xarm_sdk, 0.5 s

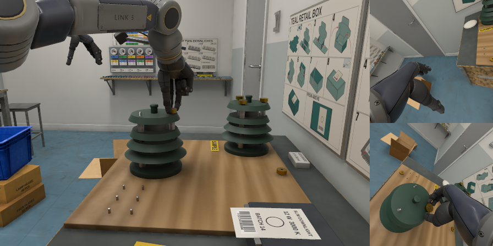R 472 -241 188, 0 -1 -100, 79 61 -1, 26, tips 15 27 124, 24 67 125, 6 68 126, -10 42 59, -22 40 55. L 435 272 289, 0 0 -100, -100 0 0, 96, tips 15 12 123, 21 -106 124, 4 -106 125, -13 -107 122, -28 -104 102. Base. Camera 67 -813 321, 60 76 -25, 79 -62 0
right.set_servo_cartesian([472.2, -241.0, 187.6, -179.3, 0.5, 127.6])
right.set_gripper_position(231)
right.move_thumb(15.3, 26.5, 124.3)
right.move_index(24.0, 67.4, 125.5)
right.move_middle(5.6, 67.9, 125.6)
right.move_ring(-9.7, 42.0, 59.0)
right.move_little(-21.5, 40.0, 55.0)
left.set_servo_cartesian([435.4, 272.4, 289.1, 179.9, 0.1, -90.0])
left.set_gripper_position(850)
left.move_thumb(15.0, 12.0, 123.1)
left.move_index(21.1, -105.7, 124.2)
left.move_middle(4.0, -106.2, 125.3)
left.move_ring(-12.6, -106.9, 121.5)
left.move_little(-28.2, -104.4, 102.2)
base.move(0.0, 0.0, 0.0)

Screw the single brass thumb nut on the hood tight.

right.set_servo_cartesian([474.6, -241.0, 189.5, -179.9, 0.0, 179.3])
right.set_gripper_position(238)
right.move_thumb(15.3, 25.6, 124.3)
right.move_index(23.5, 67.4, 125.5)
right.move_middle(6.6, 67.6, 125.6)
right.move_ring(-10.1, 41.1, 64.3)
right.move_little(-21.7, 40.0, 58.2)
left.set_servo_cartesian([435.9, 273.1, 288.8, 179.9, 0.0, -90.0])
base.move(0.1, 0.0, 0.0)
